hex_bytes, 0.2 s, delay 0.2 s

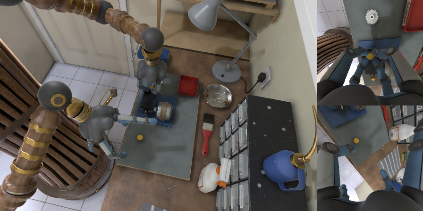R -104 676 239, 56 82 -12, 8 -20 -98, 109, tips 0 -65 179, 144 0 159, 0 64 179, -146 0 157. L -6 741 516, 0 100 0, 88 0 48, 18, tips 0 20 178, 19 0 178, 0 -18 178, -19 -1 178. Camera 876, 3 87 49, 100 -4 0

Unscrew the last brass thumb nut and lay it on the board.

8007FE8008008007FF70A80080080080080080080080080080080080080080080C7F880E34CFBB800800800800800800800800800800800800
